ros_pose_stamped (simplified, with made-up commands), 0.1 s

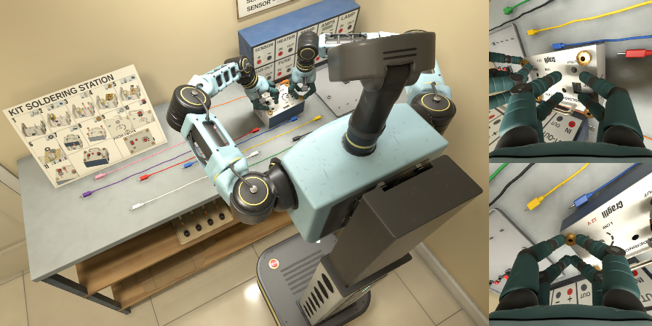R 503 -176 88, 8 -4 -100, 48 88 0, 12, tips 18 -14 131, 19 14 131, -19 6 131, -19 -5 131. L 519 -49 93, -6 -49 -87, 10 86 -50, 23, tips 19 20 131, 19 -20 131, -19 -19 131, -19 20 131. Base. Camera -211 353 963, 51 -20 -84, -43 -90 -5
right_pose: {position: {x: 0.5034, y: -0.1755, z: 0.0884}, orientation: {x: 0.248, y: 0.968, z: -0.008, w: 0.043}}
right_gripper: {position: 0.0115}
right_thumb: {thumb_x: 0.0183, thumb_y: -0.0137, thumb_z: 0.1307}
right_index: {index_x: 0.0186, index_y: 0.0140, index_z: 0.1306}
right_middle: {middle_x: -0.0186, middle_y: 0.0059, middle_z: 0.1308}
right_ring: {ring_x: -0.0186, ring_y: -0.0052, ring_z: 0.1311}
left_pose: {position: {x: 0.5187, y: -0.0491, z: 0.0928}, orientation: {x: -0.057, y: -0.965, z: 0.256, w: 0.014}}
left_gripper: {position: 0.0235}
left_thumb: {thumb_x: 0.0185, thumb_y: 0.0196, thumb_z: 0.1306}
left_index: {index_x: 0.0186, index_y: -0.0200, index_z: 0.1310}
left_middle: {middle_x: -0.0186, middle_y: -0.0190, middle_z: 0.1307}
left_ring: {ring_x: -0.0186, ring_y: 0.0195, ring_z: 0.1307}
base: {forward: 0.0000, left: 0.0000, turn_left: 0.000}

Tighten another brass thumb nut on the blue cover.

right_pose: {position: {x: 0.4965, y: -0.1824, z: 0.0878}, orientation: {x: 0.543, y: 0.838, z: -0.022, w: 0.038}}
right_gripper: {position: 0.0000}
right_thumb: {thumb_x: 0.0184, thumb_y: -0.0050, thumb_z: 0.1274}
right_index: {index_x: 0.0186, index_y: 0.0021, index_z: 0.1259}
right_middle: {middle_x: -0.0186, middle_y: -0.0076, middle_z: 0.1241}
right_ring: {ring_x: -0.0186, ring_y: 0.0087, ring_z: 0.1241}
left_pose: {position: {x: 0.5178, y: -0.0484, z: 0.0802}, orientation: {x: -0.060, y: -0.964, z: 0.257, w: 0.017}}
left_gripper: {position: 0.0414}
left_thumb: {thumb_x: 0.0185, thumb_y: 0.0375, thumb_z: 0.1332}
left_index: {index_x: 0.0186, index_y: -0.0200, index_z: 0.1311}
left_middle: {middle_x: -0.0186, middle_y: -0.0192, middle_z: 0.1307}
left_ring: {ring_x: -0.0186, ring_y: 0.0357, ring_z: 0.1341}
base: {forward: 0.0000, left: 0.0001, turn_left: 0.000}
